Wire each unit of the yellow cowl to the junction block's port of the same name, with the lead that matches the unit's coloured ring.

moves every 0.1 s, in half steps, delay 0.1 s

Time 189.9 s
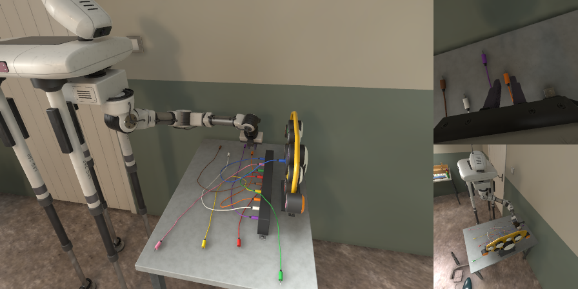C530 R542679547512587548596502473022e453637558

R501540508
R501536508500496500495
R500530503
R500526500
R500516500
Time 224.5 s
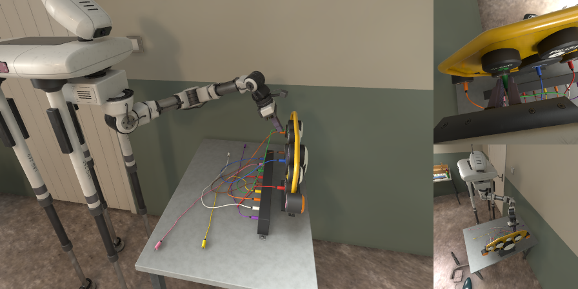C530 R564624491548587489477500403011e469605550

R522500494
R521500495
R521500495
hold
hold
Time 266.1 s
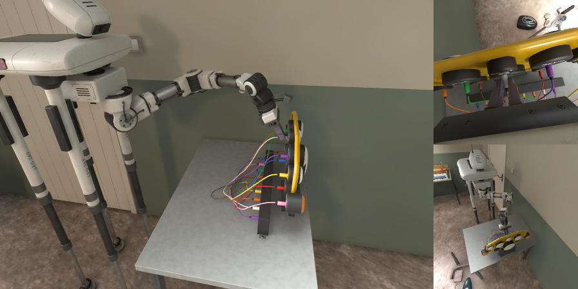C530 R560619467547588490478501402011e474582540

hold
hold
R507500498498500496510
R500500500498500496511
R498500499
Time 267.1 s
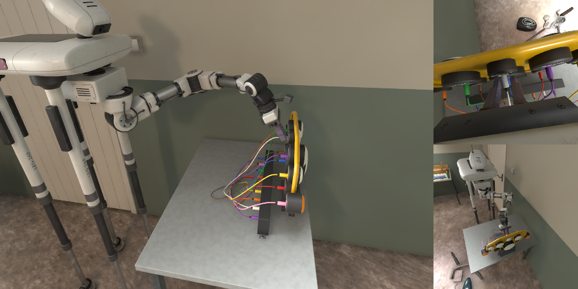C530 R560619467548587490478500402022e473582541

R444460511502502504500e475470524
R423466517502500507505e463470537
R407476521501500508500e458476543
R400488521502500511505e455484544
R399494522503500512500e455486541
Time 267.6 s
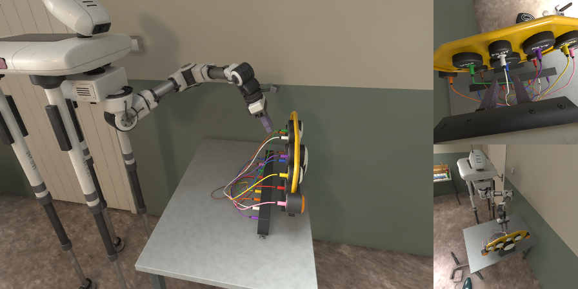C530 R545611470545589491478501403032e466577548

R399494522503500512505e454488538
R397492521502500511500e454490538
R400494521502500511503e455492537
R414494519502500511500e461494529
R434496516503500510500e470496520
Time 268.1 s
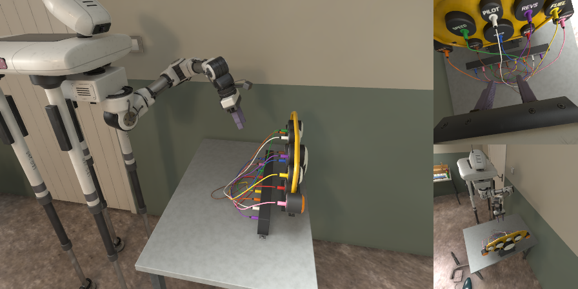C530 R516609477536593493478501402045e452573560

R461498509e482498511
R485500504500500503500e494498505
hold
hold
hold
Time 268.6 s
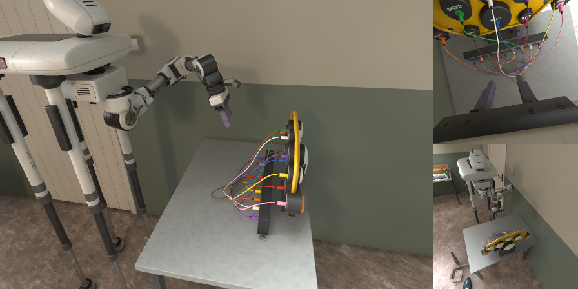C530 R509608479533594494478501403045e450573561

hold
hold
hold
hold
hold
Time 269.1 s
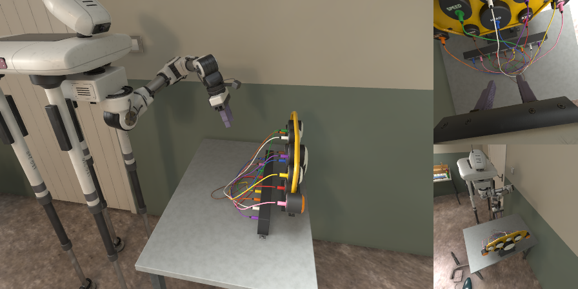C530 R509608479533594494478501403045e450573561

hold
hold
hold
hold
hold
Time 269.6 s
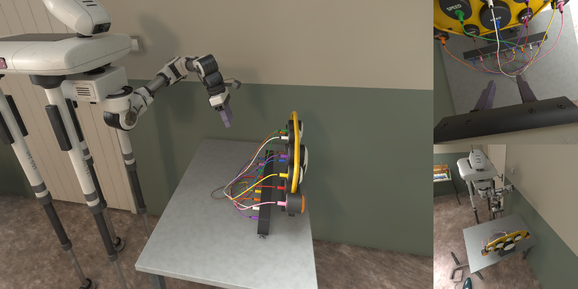C530 R509608479533594494478501403045e450573561

done
